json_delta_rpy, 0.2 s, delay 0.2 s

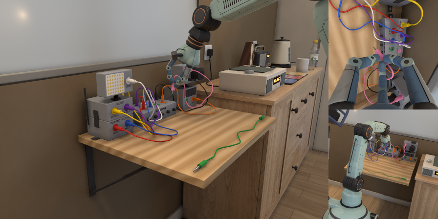R 589 -55 168, 47 4 -88, 76 -52 39, 7, tips 0 -18 146, 10 3 144, -6 1 142. Base. Camera 17 776 348, 58 -77 -28, -80 -60 0

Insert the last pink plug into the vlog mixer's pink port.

{"arm": {"position": {"x": 46.9, "y": -16.3, "z": -1.9}, "rotation": {"roll": -9.4, "pitch": -4.9, "yaw": 5.6}, "grip": 0.00}}
